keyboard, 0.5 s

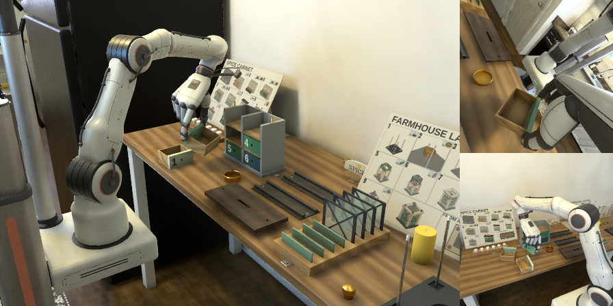R -142 560 1538, -12 98 13, -50 6 -86, 63, tips 21 9 177, 22 124 178, 9 64 89, -14 62 79, -31 60 72. Base. Camera 694, -1 39 92, 100 2 0

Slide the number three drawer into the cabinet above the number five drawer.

> d13 f4 s7 q19 l1 x15
